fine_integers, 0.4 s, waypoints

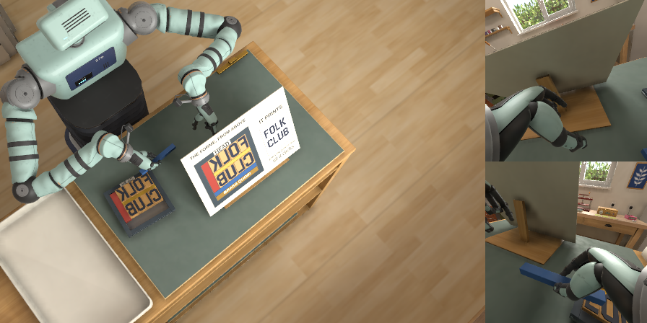R 458 -5 96, 0 60 -80, 100 -1 -1, 5, tips 13 26 104, 14 50 105, 5 37 53. L 499 172 152, 14 -40 -90, -94 -35 0, 41, tips 12 -3 104, 12 -77 105, 5 -36 62. Base. Camera 1060 -242 1814, -23 25 -94, 64 77 6
45774,-512,9587,-18587,-18403,-6125,463,1298,2631,10414,1443,5029,10506,528,3680,5336,49855,17186,15156,23337,-16211,5184,4115,1217,-271,10446,1225,-7660,10548,532,-3631,6223,0,0,0

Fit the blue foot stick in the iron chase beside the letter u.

52767,-8031,8310,-19197,-17865,-6438,0,1501,4215,9900,1608,3545,9910,524,3680,5322,49849,17181,15148,23346,-16213,5177,4142,1224,-242,10445,1227,-7678,10546,534,-3615,6160,0,-2,1
